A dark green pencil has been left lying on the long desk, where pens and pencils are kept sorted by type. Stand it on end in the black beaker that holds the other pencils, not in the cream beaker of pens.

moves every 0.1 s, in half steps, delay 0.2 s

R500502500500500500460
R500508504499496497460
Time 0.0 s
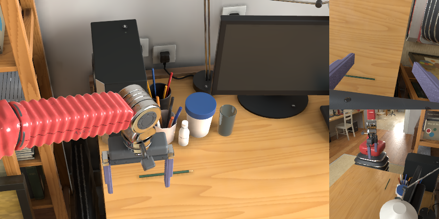C548 R493768421500600499401500486128

R500516511494488493460
R500526520490480487460
R503534525487472484460
R503538529488468482460
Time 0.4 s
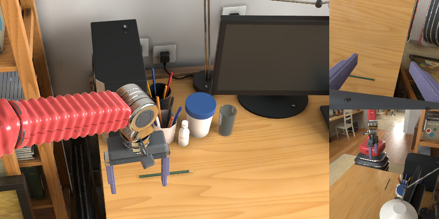C548 R493770423504600496402503478106

R502540531486468481460
R502540531486468481460
R502540531486468481460
R503538529486468481460
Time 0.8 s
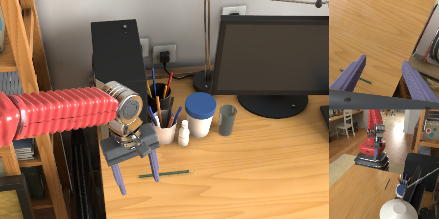C548 R493778430518598489411512457070

R502538531486468481500
R504538532486466481500
R504538532488466482500
R504538532488468482500
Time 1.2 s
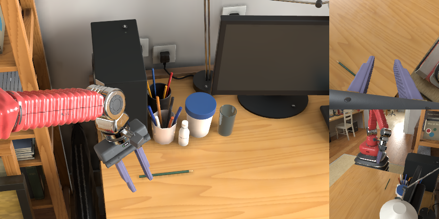C548 R494786437535593486427517434030

R503538534488468482500
R502538536486468481500
R503536534486466481500
R502536536488466482500
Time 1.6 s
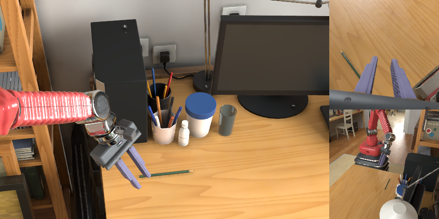C548 R495792443547587487444518419030

R502534536488466482500
R502536536487466484500
R500536535487466484500
R500536535487466484500
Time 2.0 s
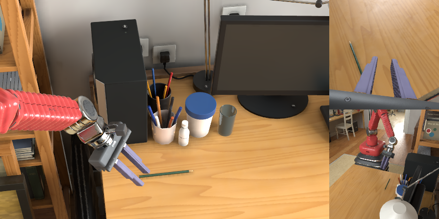C548 R495799450560580492467516407030

R500534537488466482500
R502536538487466484500
R502534538487466484500
R500532535487468484500
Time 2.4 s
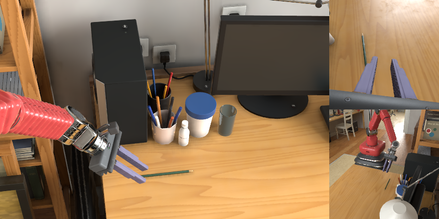C548 R495806457570572500491509401030

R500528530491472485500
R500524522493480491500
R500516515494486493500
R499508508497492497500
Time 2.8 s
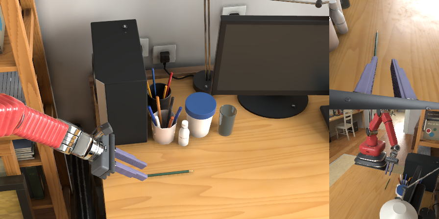C548 R495811463575566509510502401030

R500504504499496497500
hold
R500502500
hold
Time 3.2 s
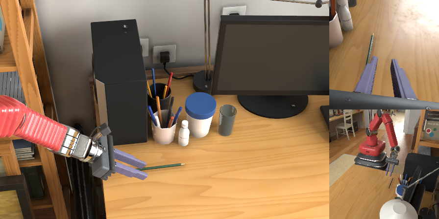C548 R495813465576564511514500401030

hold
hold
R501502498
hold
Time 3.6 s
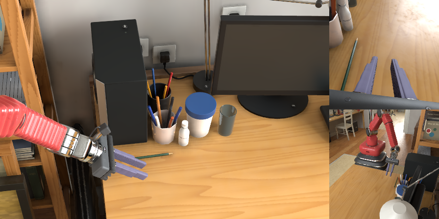C548 R495812464576564511514500401030

hold
R499502502
R487502514500494500500
R472502530500488500500
R456502547500482500500
R450500557500478500500
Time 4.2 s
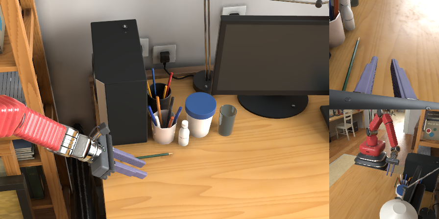C548 R492812468575564515519500402030

R451500555502480501500
R462500545502484501500
R472502530500488500500
R483502519500490500500
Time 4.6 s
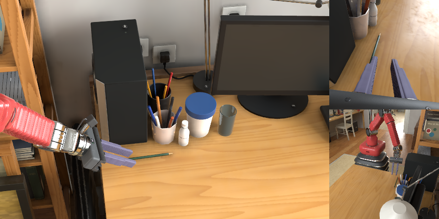C548 R483812478573564523530500405030

R492502510
R497502503
hold
hold
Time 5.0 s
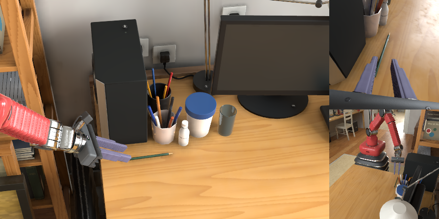C548 R481812480572564526534500406030

R500502500
R500504500
R500510500
R500514500
R500514500
R500514500
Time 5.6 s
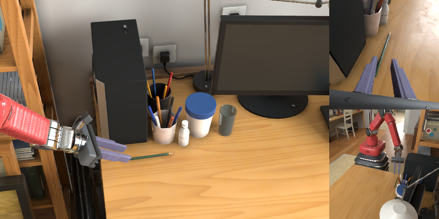C548 R481813480572564526534500406030

R500514500
R500514500
R500514500
R500514500
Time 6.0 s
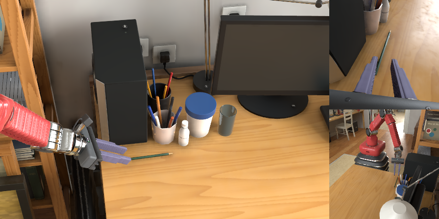C548 R481816480572564526534500406030

R500514500
R500514500
R500514500
R501514498
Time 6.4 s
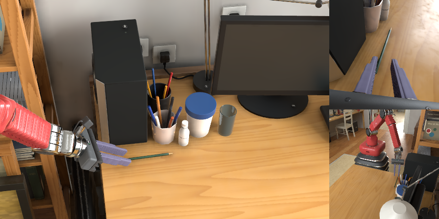C548 R481818481572564526534500406030

R501514498
hold
R500506500
hold
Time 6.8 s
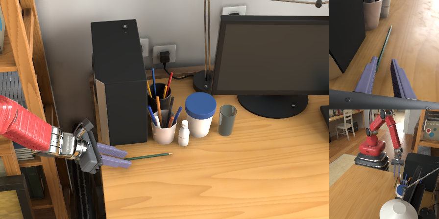C548 R481821480572564526534500406030

hold
hold
R499502502500502500500
R498502506500506500500
R495502507500510500500
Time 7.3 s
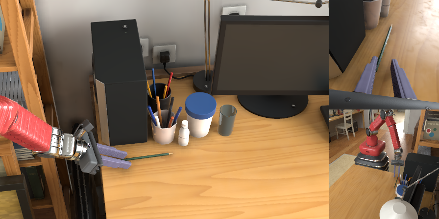C548 R481821480572564526534500406030

R495502507500512500500
R495504507499510502500
R498508506499506502500
R499510502
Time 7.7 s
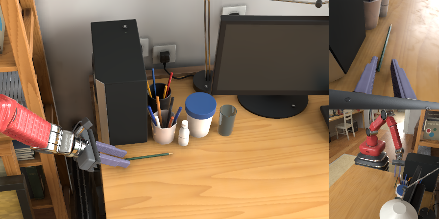C548 R480821482573565521527500404030

R500512500
R501514498
R501514498
R500502500
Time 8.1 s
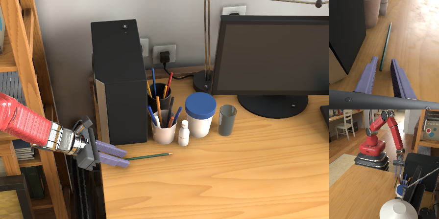C548 R480823482574565520526500404030

hold
hold
hold
R501502498
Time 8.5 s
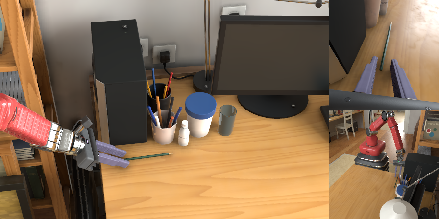C548 R480823483574565520526500404030

hold
R501502498500500500470
hold
hold
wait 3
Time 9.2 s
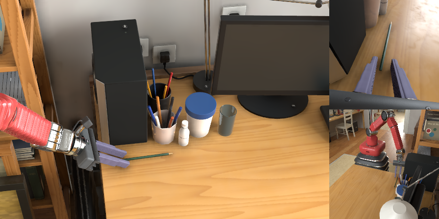C548 R480823482574565520526500404024

hold
hold
R499498497500502500500
R496486494505504504500
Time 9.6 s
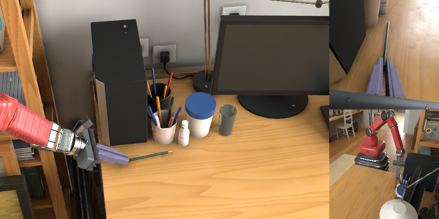C548 R480823482573565520526500404006

R495468491509508510500
R497448488512512518500
R497438488515516521500
R500442489516514520500
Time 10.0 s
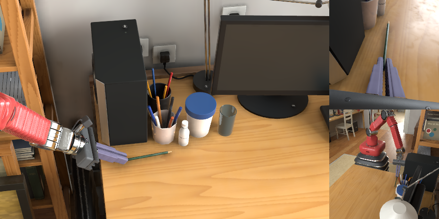C548 R479818481571567520523505403006

R500458494513512516500
R502478496507506509500
hold
hold
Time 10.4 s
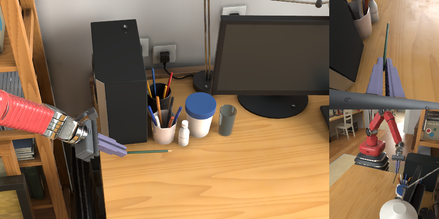C548 R479808480564574521512517402006

R500500500502502501500
R504486500504504506500
R511468500507508509500
R516450498511510515500
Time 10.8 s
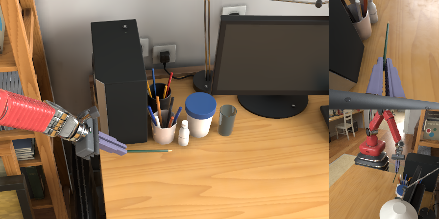C548 R479807480564574521511518402006

R518440499514512519500
R522434500515514521500
R523436503515514521500
R526434505516514520500
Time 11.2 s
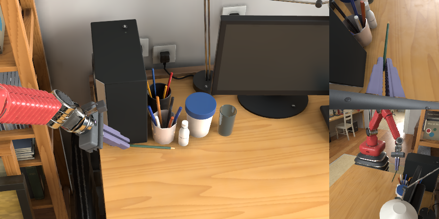C548 R483796479557579522502526403006

R530430506517514520500
R532428511519516521500
R535426515520516524500
R537426520520516524500
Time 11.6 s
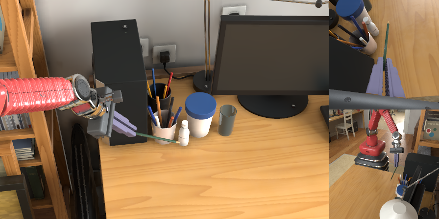C548 R488782481548584526488536407006

R538424523521516526500
R534426527523516527500
R529426530525514528500
R523430533527512529500
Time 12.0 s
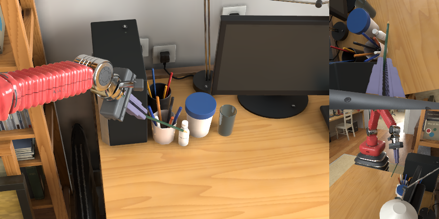C548 R496767485536587533470545416006

R518432534527512529500
R512438538527510529500
R509442541527510529500
R506448544527508529500
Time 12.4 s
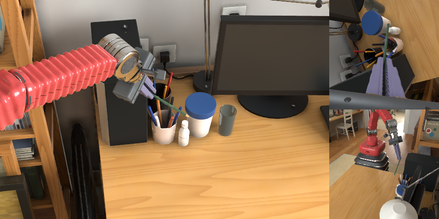C548 R500751493521585548451551429006

R504452547524508530500
R502460551524508530500
R503470554524506530500
R503480555525506532500
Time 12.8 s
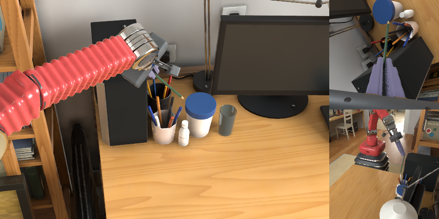C548 R501742501509580559438551440006

R505492554523506533500
R509506551520504535500
R509522550519504536500
R511544541517504537500
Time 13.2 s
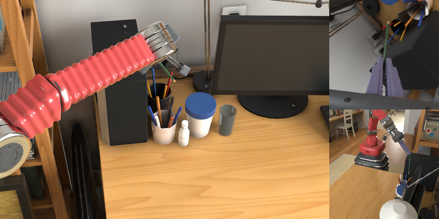C548 R502738512496571570425544451006

R510562533512502538500
R509574519506502533500
R503576508502504527500
R500560500501504518500
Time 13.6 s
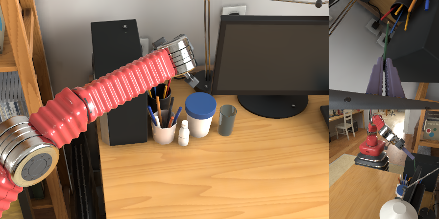C548 R504747520480561577415528456006

R500542496500502511500
R500520496
hold
hold
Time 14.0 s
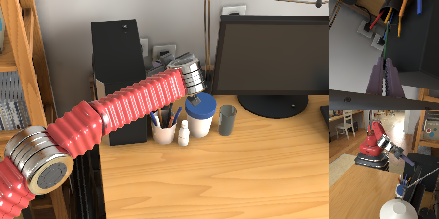C548 R504758520475558577411518458006

hold
R499518502498502499500
R496538505496502498500
R492560508495502496500
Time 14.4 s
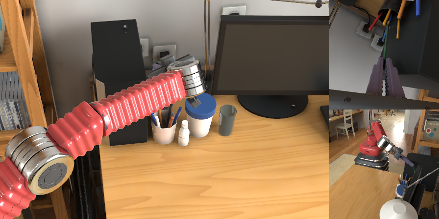C548 R504759520475559577411518458006

R492570510495502496500
R493578512495502496500
R495578511493502495500
R496570509
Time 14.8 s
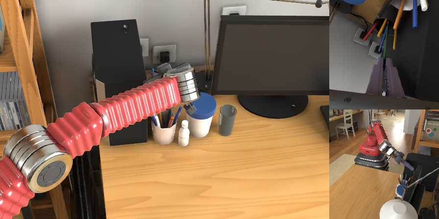C548 R503772522478562576411519458006

R497556507496504498500
R500542506496504498500
R498532506
R498524504
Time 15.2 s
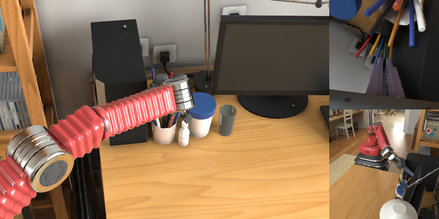C548 R502783523480564574411519460006

R499516502498500499500
R500508500
hold
hold
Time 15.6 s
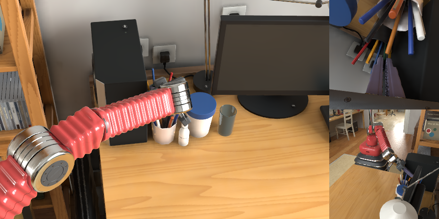C548 R502787524481565573411519459006

R501502498500500500512
hold
hold
hold
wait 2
